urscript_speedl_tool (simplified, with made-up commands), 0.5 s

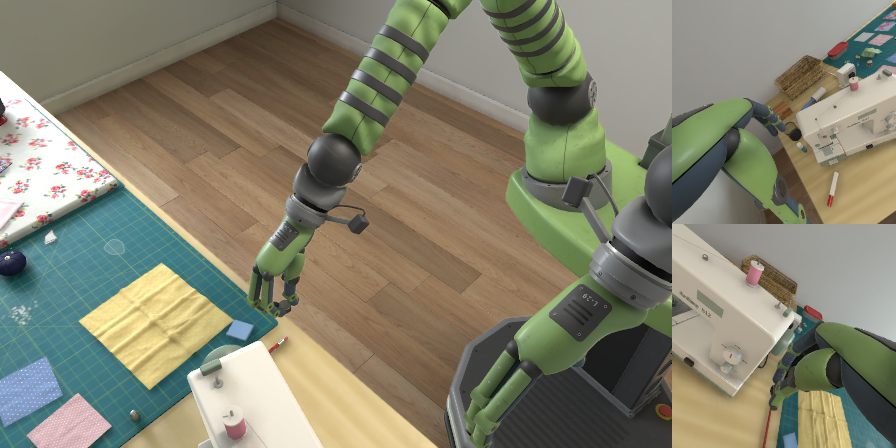R -101 763 596, -5 100 -4, -77 -6 -63, 15, tips 15 25 147, 23 55 144, 6 56 144. L 179 538 303, 0 100 0, 82 0 58, 118, tips 15 27 141, 23 -110 144, 6 -110 144. Camera 1041, -2 70 71, 100 3 0

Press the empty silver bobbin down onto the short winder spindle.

right: speedl(in_tool([0.062, 0.163, -0.120, -0.01, 0.01, -0.06]), a=5)
right: rq_move(254)
right: set_thumb([0.000, 0.000, 0.000])
right: set_index([0.000, 0.000, 0.000])
right: set_middle([0.000, 0.000, 0.000])
left: speedl(in_tool([0.001, 0.000, 0.000, 0.00, 0.00, 0.00]), a=5)
left: rq_move(0)
left: set_thumb([0.000, 0.000, 0.000])
left: set_index([0.000, 0.000, 0.000])
left: set_middle([0.000, 0.000, 0.000])
